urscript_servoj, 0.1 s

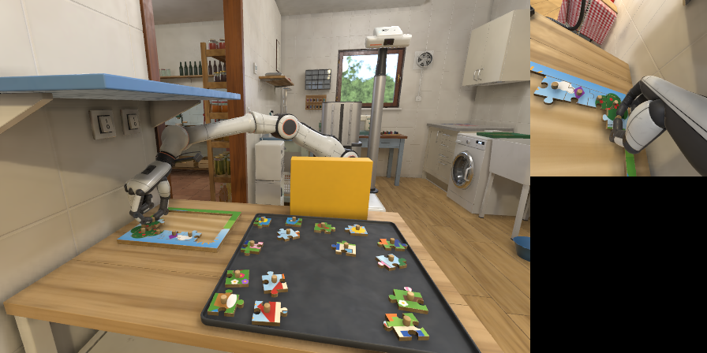R joints 55 55 44 13 58 -62, 624 -626 25, 6 -2 -100, 93 -35 6, 0, tips 25 51 154, 26 79 157, 9 63 89, -14 60 80, -31 59 73. Torso joints 360. Base. Camera 1303 -128 377, -95 -18 -26, -19 98 -1
servoj([0.9568, 0.9549, 0.7692, 0.2276, 1.0086, -1.0836])
rq_move(255)
set_thumb([0.025, 0.051, 0.154])
set_index([0.026, 0.079, 0.157])
set_middle([0.009, 0.063, 0.089])
set_ring([-0.014, 0.060, 0.080])
set_little([-0.031, 0.059, 0.073])
set_torso([0.360])
set_base([0.000, 0.000, 0.0000])

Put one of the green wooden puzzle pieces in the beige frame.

servoj([0.9571, 0.9583, 0.7738, 0.2337, 1.0005, -1.0867])
set_thumb([0.025, 0.058, 0.151])
set_index([0.027, 0.072, 0.153])
set_ring([-0.014, 0.061, 0.080])
set_little([-0.030, 0.059, 0.073])
